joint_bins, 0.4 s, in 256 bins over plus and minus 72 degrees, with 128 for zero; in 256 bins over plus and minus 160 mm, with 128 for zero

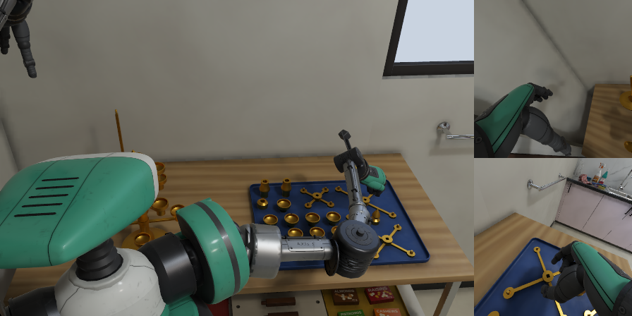R joints 122 121 -106 82 44 -66 93, 225 -842 70, 33 -17 -93, -44 -90 0, 31, tips 15 15 125, 15 78 126, 6 44 74, -10 40 66, -22 40 59. L joints 156 -3 -81 41 83 -113 54, 478 -4 586, 11 3 -99, -95 -28 -12, 96, tips 15 12 123, 21 -106 124, 4 -106 125, -13 -107 122, -28 -104 102. Torso joints 187. Base. Camera -484 89 967, 68 -44 -58, -54 -84 1

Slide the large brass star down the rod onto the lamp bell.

128 127 126 124 128 130 129 82 128 128 128 128 128 128 128 128 128 128 128 128 128 128 128 128 128 128 128 128 128 128 255 128 128 128 128 128 128 128 128 128 128 128 128 128 128 128 128 128 128 128
